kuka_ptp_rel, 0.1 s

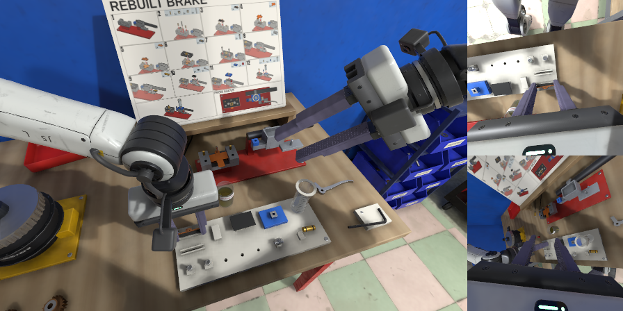R joints 100 66 -89 123 -64 54 -114, 413 -101 217, 17 69 -71, -16 -69 -71, 50. L joints 103 29 -112 125 -92 72 111, 337 93 38, 4 1 -100, -29 96 0, 45. Torso joints 333. Base. Head 0 48. Camera 149 0 480, 67 0 -74, 0 -100 0

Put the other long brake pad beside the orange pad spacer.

L: GRIP(35.2)
